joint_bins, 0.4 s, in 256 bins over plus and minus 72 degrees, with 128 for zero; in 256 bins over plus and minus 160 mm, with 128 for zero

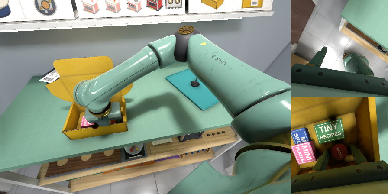R joints 108 18 -108 108 107 -93 141, 470 -53 20, 19 -8 -98, -37 -93 0, 60. L joints 130 92 -107 124 124 -110 68, 408 425 131, 21 0 -98, 0 -100 -1, 70. Torso joints 253. Base. Head -32 46. Camera 171 -42 438, 59 -36 -72, -52 -85 0

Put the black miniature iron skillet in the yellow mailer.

142 130 133 130 146 121 127 140 128 128 128 128 128 128 128 163 128 128 128 128 128 128
